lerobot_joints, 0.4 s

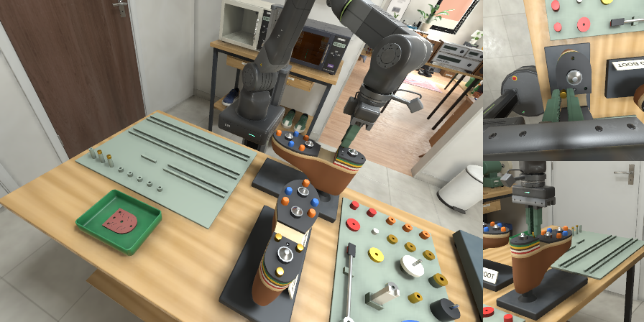R joints -56 31 74 0 75 -34, 400 391 229, 1 0 -100, 100 0 1, 10. Torso joints 413. Base. Camera 982 286 541, -72 -22 -66, -42 89 15
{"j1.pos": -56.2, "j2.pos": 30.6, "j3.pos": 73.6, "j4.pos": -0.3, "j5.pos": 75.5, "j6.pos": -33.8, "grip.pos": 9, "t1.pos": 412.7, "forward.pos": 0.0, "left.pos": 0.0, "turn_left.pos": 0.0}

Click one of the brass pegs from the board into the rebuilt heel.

{"j1.pos": -56.2, "j2.pos": 31.4, "j3.pos": 74.9, "j4.pos": -0.3, "j5.pos": 73.8, "j6.pos": -33.9, "grip.pos": 0, "t1.pos": 411.7, "forward.pos": 0.0, "left.pos": 0.1, "turn_left.pos": 0.0}
